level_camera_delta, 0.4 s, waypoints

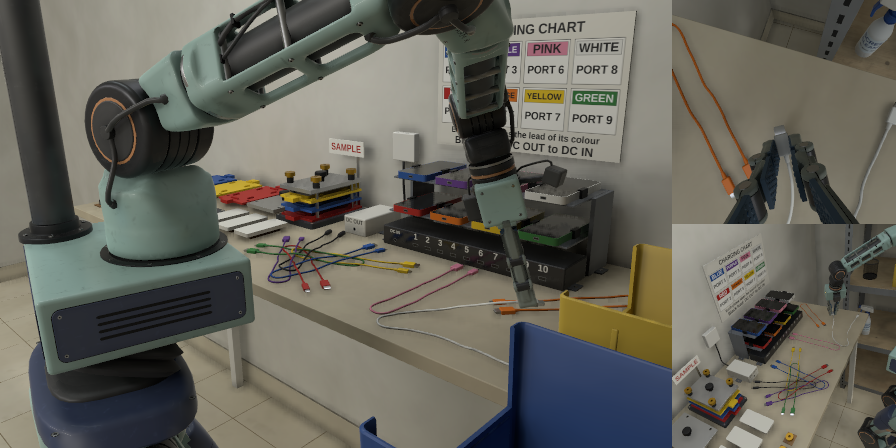R 273 353 808, 28 96 -6, -21 0 -98, 15. Base. Camera 417, -1 28 96, 100 3 0

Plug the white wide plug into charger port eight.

R500500606501430499486 B500500500
